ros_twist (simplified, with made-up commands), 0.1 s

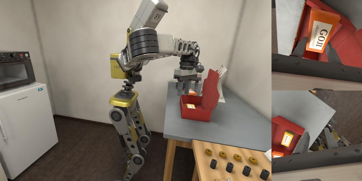R 348 -230 203, 0 0 -100, -71 -71 0, 41. L 430 53 127, 6 -26 -96, 97 24 0, 51. Base. Camera 279 -882 418, -25 91 -32, 96 27 2

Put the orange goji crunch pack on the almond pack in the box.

right_twist: {linear: {x: 0.000, y: 0.000, z: 0.000}, angular: {x: 0.00, y: 0.00, z: 0.00}}
right_gripper: {position: 0.041}
left_twist: {linear: {x: 0.002, y: -0.199, z: -0.048}, angular: {x: -0.01, y: -0.02, z: -0.64}}
left_gripper: {position: 0.043}
cmd_vel: {linear: {x: 0.000, y: 0.000}, angular: {z: 0.00}}
